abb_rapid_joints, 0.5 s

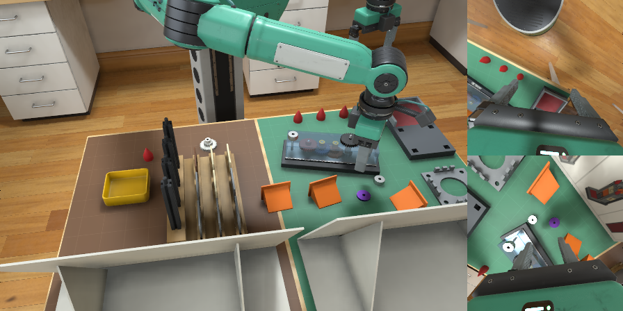R joints 100 6 -110 60 -72 79 14, 718 -2 88, 1 0 -100, 60 -80 1, 54. L joints 91 54 -80 127 97 -98 73, 451 218 153, 0 0 -100, 0 100 0, 110. Torso joints 521. Camera 1158 -494 673, -67 29 -68, 43 90 -5
T_ROB_R: MoveAbsJ [100.1,5.7,-110.3,59.7,-71.8,78.5,13.7], vmax, fine, tool0;
T_ROB_R: g_MoveTo 53.7;
T_ROB_L: MoveAbsJ [91.1,53.9,-80.4,126.5,96.8,-98.0,73.2], vmax, fine, tool0;
T_ROB_L: g_MoveTo 110.0;
Set_torso [521.1];

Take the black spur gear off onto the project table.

T_ROB_R: MoveAbsJ [102.7,8.8,-108.9,75.7,-73.4,77.1,11.5], vmax, fine, tool0;
T_ROB_L: MoveAbsJ [91.1,53.9,-80.4,126.4,96.8,-98.0,73.1], vmax, fine, tool0;
